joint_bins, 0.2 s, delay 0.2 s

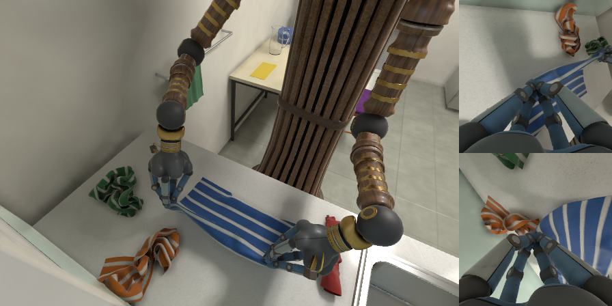R joints 51 40 -87 96 32 -70 -84, 748 -136 1035, 42 20 -88, -56 83 -8, 0, tips 0 -11 182, 10 1 184, -2 7 182, -12 -5 182. L joints 13 8 1 97 38 -86 118, 698 221 1033, 42 -53 -74, 47 -57 67, 0, tips 0 8 181, 10 -1 184, -5 -10 183, -13 2 184. Torso joints 636. Camera 936 250 1701, -53 -40 -75, -61 79 0

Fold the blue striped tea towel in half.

123 130 130 122 129 129 128 0 128 128 128 128 128 128 128 128 128 128 128 128 128 131 128 122 128 129 126 0 128 128 128 128 128 128 128 128 128 128 128 128 128
